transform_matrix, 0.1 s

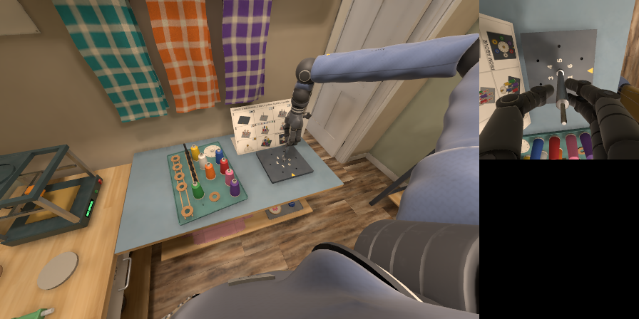R 693 -502 188, 0 0 -100, -99 12 0, 18, tips 0 -21 177, 15 19 178, -15 20 178. Base. Camera 132 -34 764, 65 -21 -73, -31 -95 0
matrix: -0.118 -0.993 -0.003 0.693 -0.993 0.118 0.000 -0.502 0.001 0.003 -1.000 0.188; gripper: 0.018; thumb: 0.000 -0.021 0.177; index: 0.015 0.019 0.178; middle: -0.015 0.020 0.178
base: 0.000 0.000 0.000

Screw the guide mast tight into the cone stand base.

matrix: 0.298 -0.955 -0.005 0.693 -0.955 -0.298 -0.001 -0.501 0.000 0.005 -1.000 0.187; thumb: 0.000 -0.021 0.176; middle: -0.015 0.019 0.178
